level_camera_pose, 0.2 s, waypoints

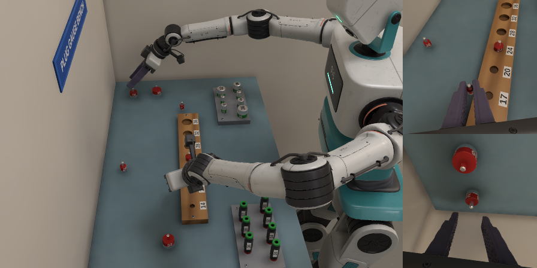R -267 917 1401, -64 76 5, -8 0 -100, 46. L -70 924 882, -28 76 58, 90 0 44, 12. Base. Camera 991, 0 65 76, 100 0 0
R433729600436576505492500400046 L483731470472576558590500544012 B500500500

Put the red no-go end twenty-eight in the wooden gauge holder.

L489732461472577558590500543000
